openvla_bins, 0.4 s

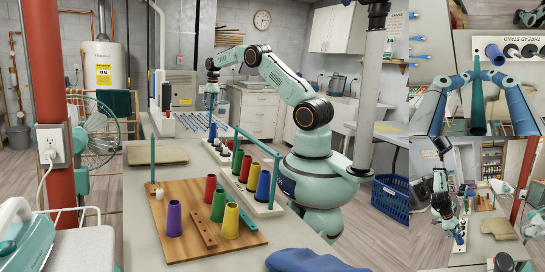R 39 -169 1607, -5 96 29, -24 27 -93, 9, tips 0 -12 146, 12 7 146, -10 6 146. Base. Camera 525, 5 -95 -29

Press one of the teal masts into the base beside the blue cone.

126 161 140 128 128 128 0 128 128 128 128 128 128 128 128 128 128 128 128
